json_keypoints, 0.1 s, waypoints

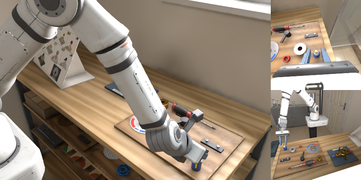R 507 -413 85, 71 -7 -70, -9 -100 1, 35. Base. Camera -15 -664 639, 61 60 -52, 70 -72 -1
{"arm": {"points": [421.6, -404.9, 168.2, 509.8, -385.9, 84.5, 504.8, -440.7, 84.9]}, "base": [0.0, 0.0, 0.000]}

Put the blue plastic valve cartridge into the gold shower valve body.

{"arm": {"points": [422.2, -404.6, 158.3, 510.1, -386.4, 74.1, 504.7, -441.1, 74.6]}, "base": [0.1, 0.0, 0.000]}
